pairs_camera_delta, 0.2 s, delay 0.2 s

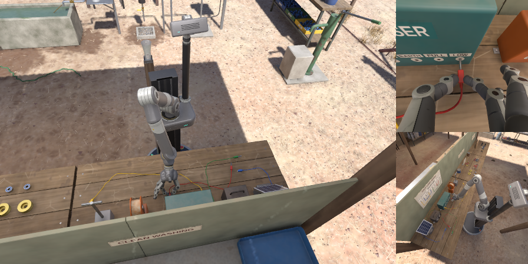R -189 405 1563, -1 96 27, -99 2 -13, 9, tips 0 -19 176, 30 94 177, 0 13 178, -30 93 177. Camera 1554, 6 -62 -79

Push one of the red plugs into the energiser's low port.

position x=+4 y=+17 z=-14 rotation rx=-0.1 ry=+0.0 rz=-0.1 grip=-9 thumb thumb_x=+0 thumb_y=+16 thumb_z=-6 index index_x=+0 index_y=+1 index_z=+0 middle middle_x=+0 middle_y=-23 middle_z=-11 ring ring_x=+0 ring_y=+0 ring_z=+0
